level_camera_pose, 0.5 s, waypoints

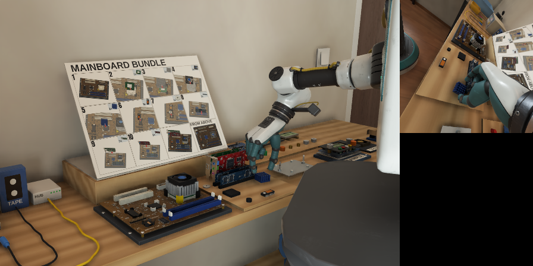R 173 386 1098, -2 100 0, -88 -1 -48, 25, tips 15 19 125, 15 74 126, 6 44 74, -10 40 67, -21 39 60. Base. Camera 432, 0 26 97, 100 -1 0
R543597525498600500412499452025t500500500i500500500m500500500r500500500l500500500 B500500500

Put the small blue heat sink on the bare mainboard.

R544602524499600500412499453025l501500500
